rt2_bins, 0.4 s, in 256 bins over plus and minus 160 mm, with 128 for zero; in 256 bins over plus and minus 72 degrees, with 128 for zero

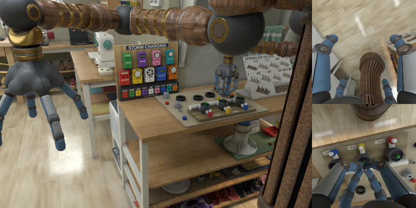R 473 -386 130, 0 0 -100, 97 24 0, 13, tips 0 -16 178, 16 0 179, 0 17 178, -16 0 179. L 376 624 327, -1 0 -100, 100 -1 -1, 195, tips 0 110 179, 110 0 179, 0 -110 179, -110 0 179. Camera -231 768 639, 68 -60 -41, -66 -75 0

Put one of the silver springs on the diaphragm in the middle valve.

0 128 127 110 128 128 128 255 128 128 128 128 128 128 128 128 128 128 128 128 128 128 128 128 128 128 0 128 128 128 128 128 128 128 128 128 128 128 128
